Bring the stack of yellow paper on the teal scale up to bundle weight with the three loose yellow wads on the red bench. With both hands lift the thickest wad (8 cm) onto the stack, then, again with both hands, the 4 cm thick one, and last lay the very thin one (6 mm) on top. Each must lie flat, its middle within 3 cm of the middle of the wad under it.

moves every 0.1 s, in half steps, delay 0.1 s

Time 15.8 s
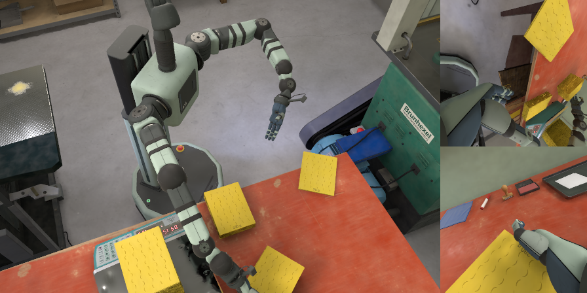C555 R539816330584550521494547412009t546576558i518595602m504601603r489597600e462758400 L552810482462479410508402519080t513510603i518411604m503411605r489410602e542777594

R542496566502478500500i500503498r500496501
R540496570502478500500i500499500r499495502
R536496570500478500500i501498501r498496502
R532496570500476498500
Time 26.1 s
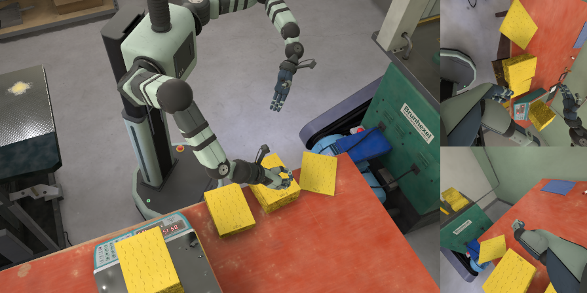C555 R545765413534550580566548442009t546576558i518596601m504601603r489595600e468684417 L552762482462479410508402519080t513510603i518411604m503411605r489410602e542729594

R498470502e508472494 L498470502e502464494
R498482502e508484494 L498482502e502476496
R498490500e504496496
Re502504498
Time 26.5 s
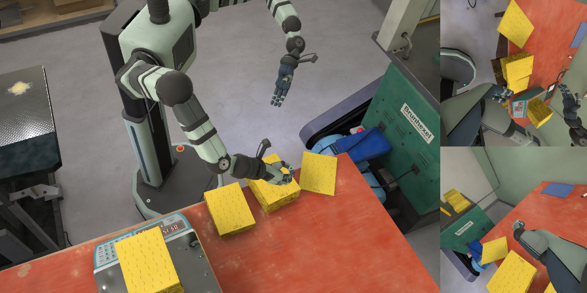C555 R545760413533550580566548443009t546576558i518596601m504601603r489595600e469679417 L552757482462479410508402519080t513510603i518411604m503411605r489410602e542723594

R498496500
hold
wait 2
Lt500503499i500496498m500498499
Lt500510495i500489494m500492496r500495498
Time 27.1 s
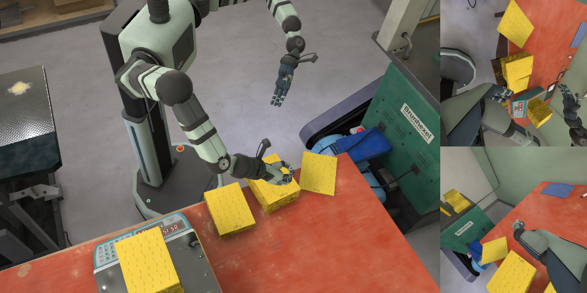C555 R545760413534550580566548442009t546576558i518596601m504601603r489595600e469679417 L552757482462479410508402519080t513511603i518410604m503410605r489410602e542723594

Lt499516491i500484491m500488493r500490494
Lt499517488i500483489m500482488r500483488
Lt498511490i500486489m500487490r500487490
Lt499506494m500491493
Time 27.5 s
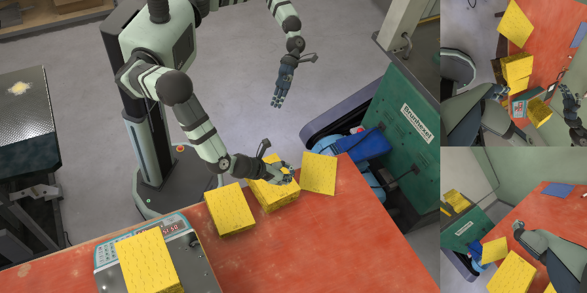C555 R545760413534550580566548442009t546576558i518596601m504601603r489595600e469679417 L552757482462479410508402519080t512529592i518394595m503393594r489395592e542723594

Li500495494r500494495
Lt502501499i500498497r500496497
Rt502500500 Lt502501499
Rt510494505i500503498m500501499r500501500
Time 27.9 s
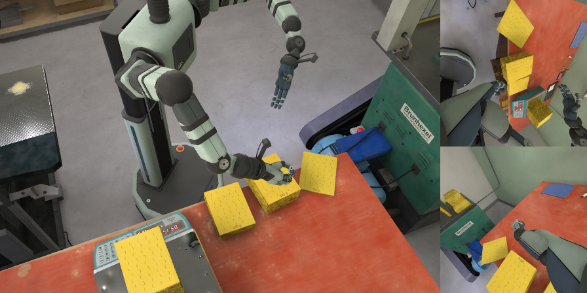C555 R545760413534550580566548442009t546576558i518596601m504601603r489595600e469679417 L552757482462479410508402519080t512531589i518390590m503389591r489389588e542723594

Rt523473521i500508495m500504496r500504498
Rt515444535i499512491m500508492r500508494
Rt486421535i499512490m500507491r501511491
Rt448419515m500506492
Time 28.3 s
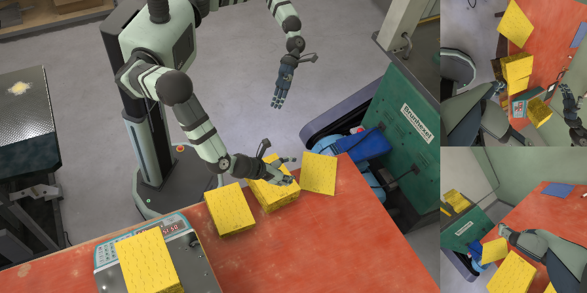C555 R545760413534550580566548442067t565526593i518606593m504607596r489603595e469679417 L552757482462479410508402519080t513531589i518390590m503389591r489389588e542723594

Rt451442497r500507494
Rt468470489r500505495
Rt488489492
Rt495497496
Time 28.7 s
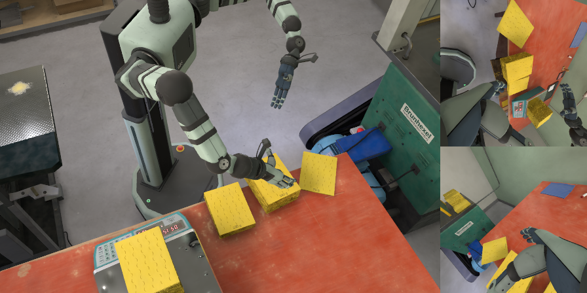C555 R545760413534550580566548442080t515470591i518610590m504610591r489610588e469679417 L552757482462479410508402519080t513531589i518390590m503389591r489389588e542723594

R494500502502500500500
R484506505504504500500t497500499 L498506502
R467516510508510500500t500500499 L498516502
R447526519516514501500 L498530502502500500500
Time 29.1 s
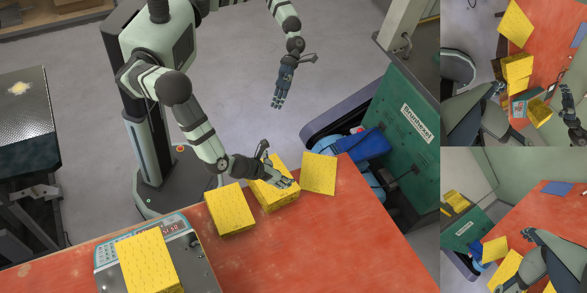C555 R542762414536547580564550442080t512469589i518610590m504610591r490611587e467678416 L552758482462479410508402519080t513531589i518390590m503389591r489389588e542724594

R432536530524518499500 L500540502
R428546540530520500500 L500546500502500500500
R427552548532520498500 L500550500502498500500
R431554554534518498500 L500554500502498500500
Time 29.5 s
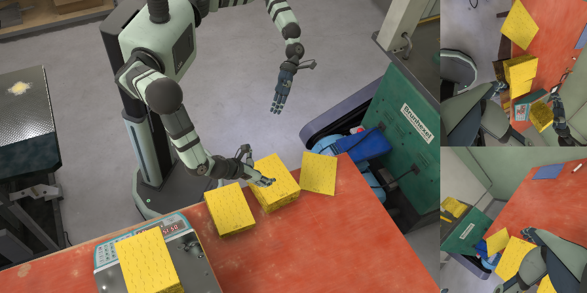C555 R528770422547531582557561444080t513469588i518610590m504610591r490611587e461682409 L552768482462480409508402518080t513531589i518390590m503389591r489389588e542727592

R435554559536516498500 L502554500502498498500
R439554559538514498500e488578455 L500554498
R443556557536516498500e486590457 L498554498
R445558553536516500500 L498554496500498498500
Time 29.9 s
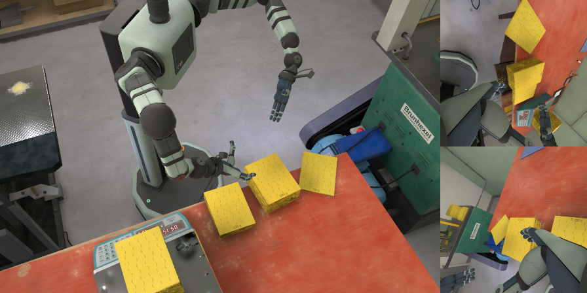C555 R516781433557508582552573456080t513469588i518610590m504610591r490611587e457697400 L553779481463482409508402517080t513531589i518390590m503389591r489389588e543732589

R447558551536518500500 L498552496500498496500
R451558547534520502500 L498552496
R456558544532520504500 L496552494500498496500
R460560540532522504500 L496554494500498496500
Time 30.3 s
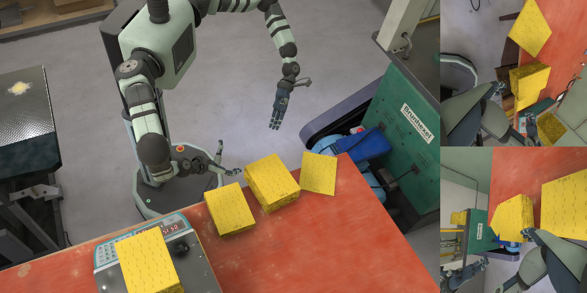C555 R507793443568489572546584469080t513469588i518610590m504610591r490611587e452720394 L552791480463483409505402517080t513531589i518390590m503389591r489389588e543737585

R466558534530524506500 L496552494500500496500
R470556530528526508500 L496552494500500496500
R479554527528528508500e471590514 L494552494
R487552521526530507500e461586518 L496552494502498500500
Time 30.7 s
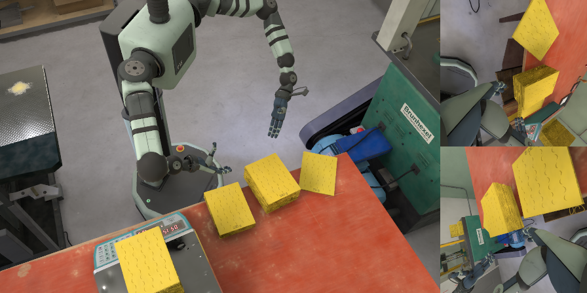C555 R502805449581479555537591480080t513469588i518610590m504610591r490611587e447740396 L552802478463483409503401517080t513531589i518390590m503389591r489389588e543743581

R491552516524530507500e461576520 L498552494504498500500
R499550512522530509500e477568525 L498552492504498502500
R510546509520532509500e487560527 L499552490
R520544507519534511500e496556530 L499552486502498504500
